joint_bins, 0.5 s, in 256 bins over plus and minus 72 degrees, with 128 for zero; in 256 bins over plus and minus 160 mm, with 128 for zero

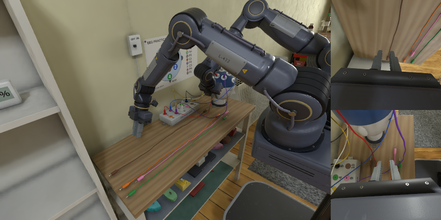R joints -25 66 13 86 -60 81 -22, 458 -52 150, 8 -61 -79, -99 -11 -1, 18. L joints 6 56 -15 74 -42 47 -72, 565 416 110, 1 40 -92, -100 -5 -3, 18. Torso joints 555. Base. Camera -1 703 577, 66 -56 -50, -68 -73 -9

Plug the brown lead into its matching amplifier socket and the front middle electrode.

126 160 121 97 126 139 130 43 122 147 100 127 103 117 154 41 128 128 128 128
